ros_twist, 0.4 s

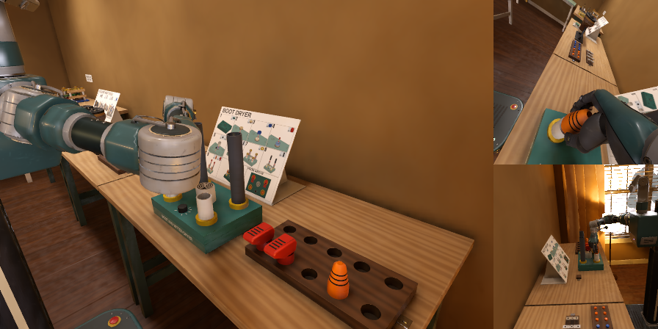R 358 -99 161, -8 1 -100, 25 97 -1, 34, tips 15 20 124, 24 69 125, 6 69 125, -10 43 56, -22 42 51. Base. Camera 1 -892 498, 60 71 -37, 75 -66 -5

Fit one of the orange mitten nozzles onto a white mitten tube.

twist: {linear: {x: 0.000, y: 0.002, z: -0.016}, angular: {x: 0.00, y: 0.00, z: 0.00}}
gripper: {position: 0.020}
thumb: {thumb_x: 0.000, thumb_y: 0.000, thumb_z: 0.000}
index: {index_x: 0.000, index_y: 0.000, index_z: 0.000}
middle: {middle_x: 0.000, middle_y: 0.000, middle_z: 0.000}
ring: {ring_x: 0.000, ring_y: 0.000, ring_z: 0.000}
little: {little_x: 0.000, little_y: 0.000, little_z: 0.000}
cmd_vel: {linear: {x: 0.000, y: 0.000}, angular: {z: 0.000}}
